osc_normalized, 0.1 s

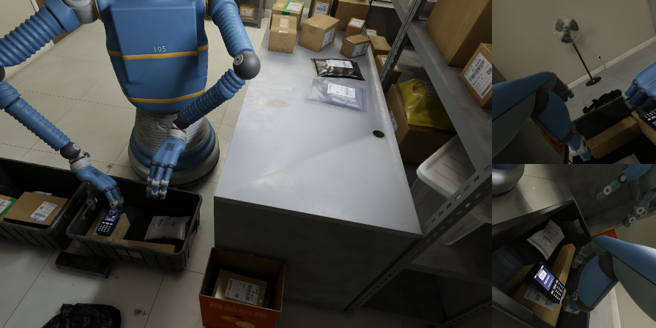R 529 -383 259, 47 -19 -86, 42 91 3, 92, tips 26 16 198, 37 133 200, 7 133 199, -22 134 194. L 584 -99 432, 35 -24 -91, -83 38 -42, 149, tips 27 12 198, 37 -162 200, 7 -162 199, -22 -163 194. Camera 1471 -16 1497, -64 23 -73, 27 96 7

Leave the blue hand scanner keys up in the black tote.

[0.001, 0.004, 0.137, 0.000, 0.000, 0.000, -0.20, 0.000, 0.000, 0.000, 0.000, 0.000, 0.000, 0.000, 0.000, 0.000, 0.000, 0.000, 0.000, 0.000, 0.000, 0.000, 0.000, 0.000, 0.000, -0.94, 0.000, 0.000, 0.000, 0.000, 0.000, 0.000, 0.000, 0.000, 0.000, 0.000, 0.000, 0.000]
